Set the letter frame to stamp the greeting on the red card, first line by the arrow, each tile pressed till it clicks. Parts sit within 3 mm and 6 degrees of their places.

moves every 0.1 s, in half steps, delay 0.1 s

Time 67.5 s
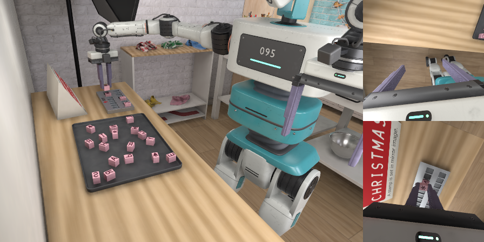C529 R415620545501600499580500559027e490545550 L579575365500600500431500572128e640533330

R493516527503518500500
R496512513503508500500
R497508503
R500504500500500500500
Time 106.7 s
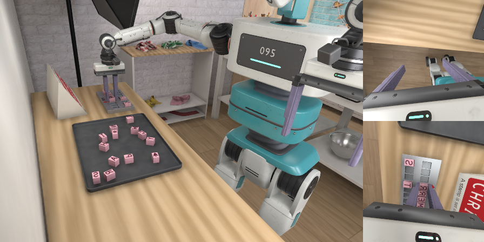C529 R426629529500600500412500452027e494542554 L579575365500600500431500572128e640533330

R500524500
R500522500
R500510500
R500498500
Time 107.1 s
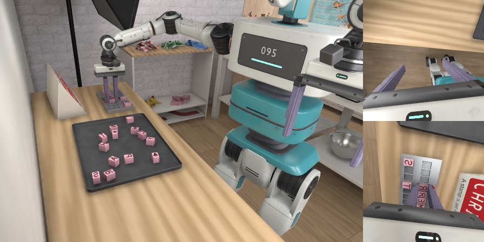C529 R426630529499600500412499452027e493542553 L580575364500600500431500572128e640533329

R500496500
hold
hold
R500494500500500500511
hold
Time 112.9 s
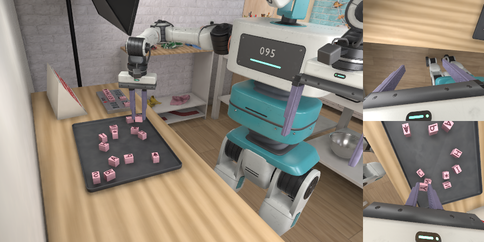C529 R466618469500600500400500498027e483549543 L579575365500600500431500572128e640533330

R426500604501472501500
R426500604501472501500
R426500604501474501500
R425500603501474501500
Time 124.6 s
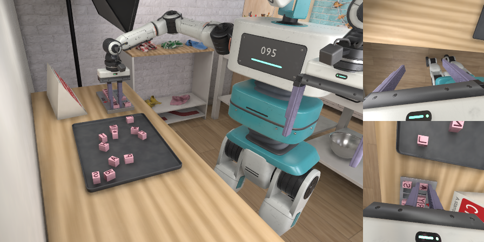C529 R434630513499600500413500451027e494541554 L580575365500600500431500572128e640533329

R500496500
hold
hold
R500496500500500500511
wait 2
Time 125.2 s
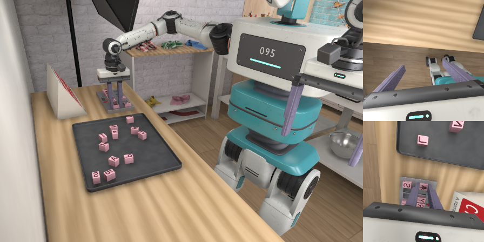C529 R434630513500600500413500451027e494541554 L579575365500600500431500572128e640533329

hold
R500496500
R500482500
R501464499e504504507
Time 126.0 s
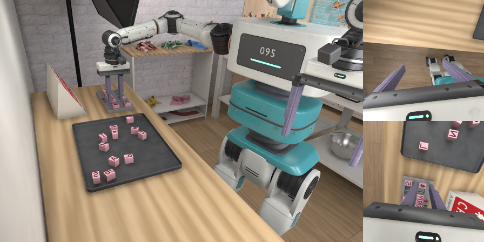C529 R435623512499600500415499447038e495542555 L579575365500600500431500572128e640533330

R524492394500428500500
R529496376500414500500
R532500367500410500500
R530504369500410500500
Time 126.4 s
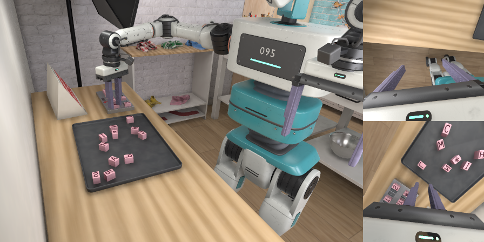C529 R440619489500600500455500411033e487547547 L579575365500600500431500572128e640533329

R527508383500420500500
R523512404500434500500
R517518429499452499500
R511520452499468499500
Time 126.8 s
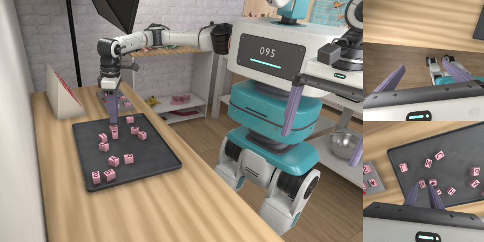C529 R445621463500600501514501401033e476555531 L579575365500600500431500572128e640533329

R506520475499482501500
R503516489499492501500e497498494
R501508496
R499502499
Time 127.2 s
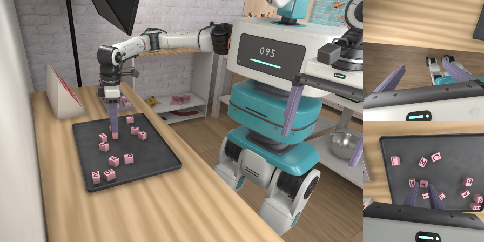C529 R447625456500600500530500405033e474557526 L579575365500600500431500572128e640533329

hold
hold
hold
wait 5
R501512501
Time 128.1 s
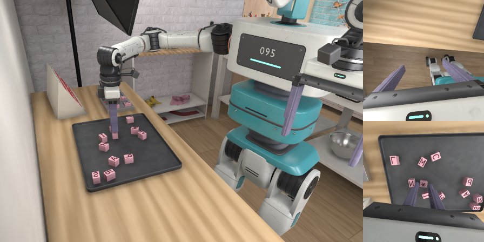C529 R447625456500600500530500405033e474556526 L579575365500600500431500572128e640533330

R501524501
R500528500500498500500
R500522500
R500514500500500500500
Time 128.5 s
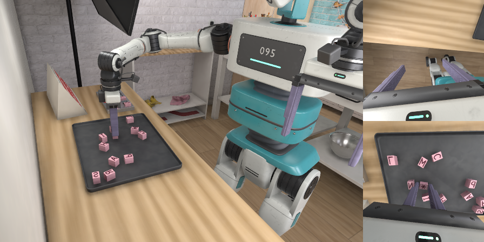C529 R447630456500600500531500405033e474557526 L579575365500600500431500572128e640533330

R500506500500500500467
hold
hold
hold
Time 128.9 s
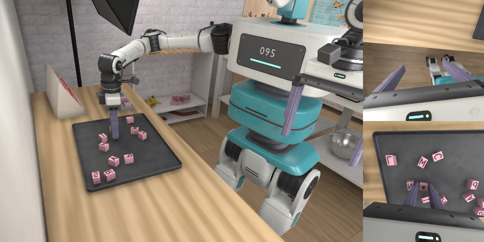C529 R447631456500600500531500405033e474558526 L579575365500600500431500572128e640533330

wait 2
R500498500
R500482500
R499462501500502500500
R497452506500504500500
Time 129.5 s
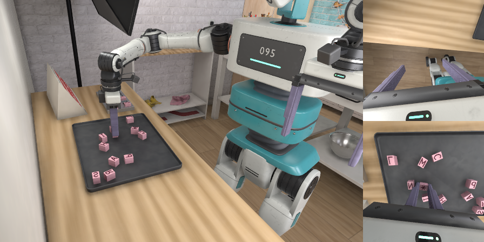C529 R447629456500600500531500405027e474558526 L579575365500600500431500572128e640533330

R496454516500510500500
R491464537500524500500
R484476561500538500500
R478486586501554499500
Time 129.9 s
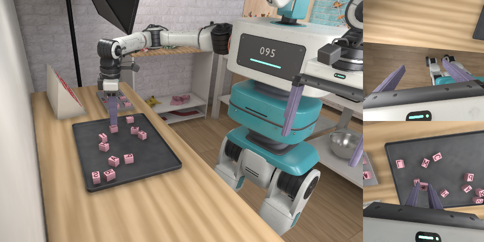C529 R446620460499600500521500402027e475554530 L579575365500600500431500572128e640533330

R473494603501566499500
R470498614500572500500
R467500620500576500500
R467500623500578500500
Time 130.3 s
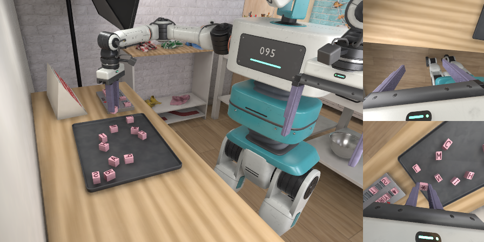C529 R441618482500600500475500403027e484549543 L579575365500600500431500572128e640533329

R468502622500576500500
R473506609501566501500
R476510589501556501500
R483514565501542501500
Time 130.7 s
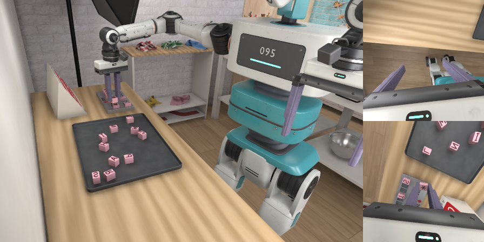C529 R434619508500600500427500432027e493542553 L579575365500600500431500572128e640533329

R489518545500528500500
R493516524501514499500
R496512510500506500500
R499508504501502501500
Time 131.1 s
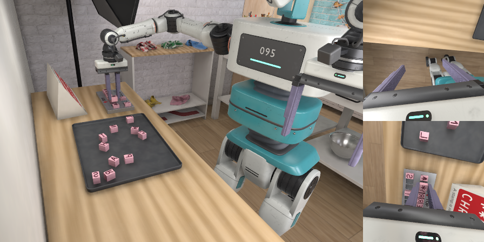C529 R431623518500600500413500451027e495541555 L579575365500600500431500572128e640533329

hold
hold
hold
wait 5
R501510499
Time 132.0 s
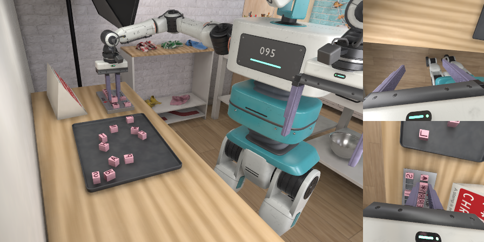C529 R431623519500600501413500451027e495541555 L579575365500600500431500572128e640533329

R503520500
R501522501
R500518500
R500516500
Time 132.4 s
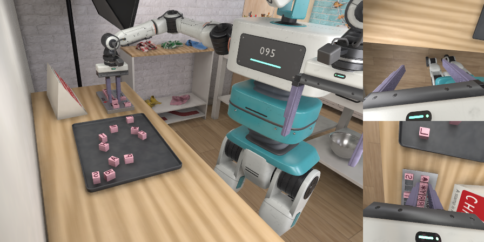C529 R431627519500600500413500451027e495541555 L579575365500600500431500572128e640533329

R500518500
R500526500
R500530500
R501524501
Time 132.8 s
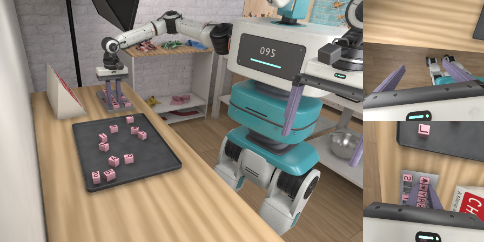C529 R431630519500600500413500451027e494541554 L580575365500600500431500572128e640533329

R501522501
R501510501
R501498501
R501496501
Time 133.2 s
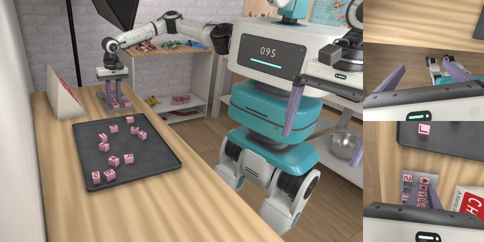C529 R431630519499600500413500452027e494541554 L580575365500600500431500572128e640533329

R500496500500500500500
hold
hold
R500496500500500500511
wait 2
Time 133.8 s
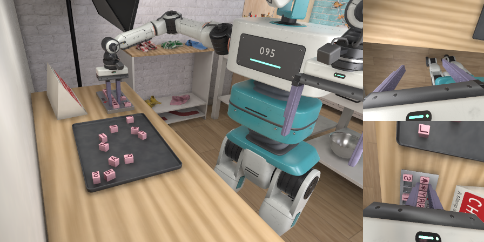C529 R431630519500600500413500451027e494541554 L579575365500600500431500572128e640533329

hold
R501498501
R500482500
R500464497
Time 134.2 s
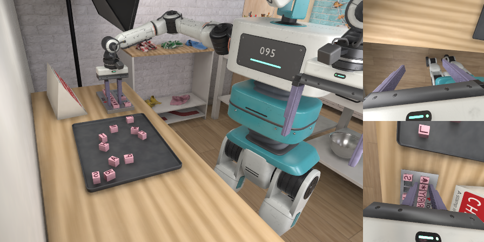C529 R431630519500600500413500452038e495541554 L579575365500600500431500572128e640533330

R503460489500502500500
R507466476500506500504
R513476453501512499500
R517484429501518499500
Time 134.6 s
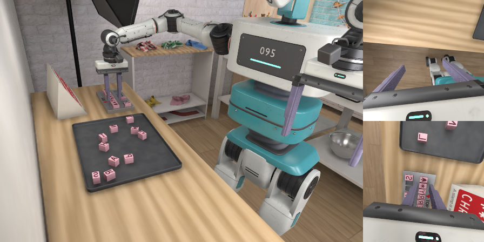C529 R432623517500600500412500453038e495540555 L579575365500600500431500572128e640533330

R523490404500524500500
R527496388500530500500
R530500383500532500500
R529500381499532499500
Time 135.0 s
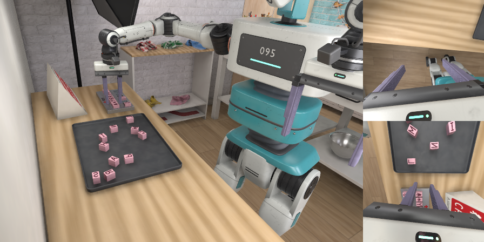C529 R437619497500600501405500470042e489545550 L579575365500600500431500572128e640533329

R529500381499532499500e452530438
R530500380500532500500e454526431
R532500381499530501500e456522425
R530502383500530500500e459524416
